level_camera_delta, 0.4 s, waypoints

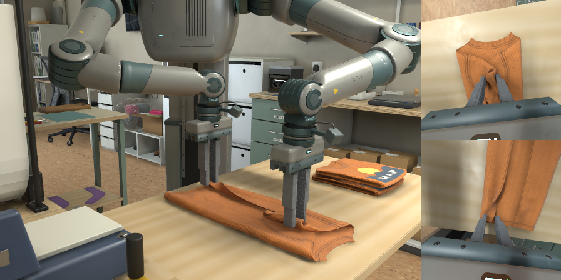R -2 358 1064, 0 100 0, -70 0 -71, 24. L 181 361 813, 0 100 0, -70 0 -71, 30. Base. Camera 388, 0 23 97, 100 0 0

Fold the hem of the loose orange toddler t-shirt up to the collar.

R464502463483501517500 L444496451483500517500 B500500500
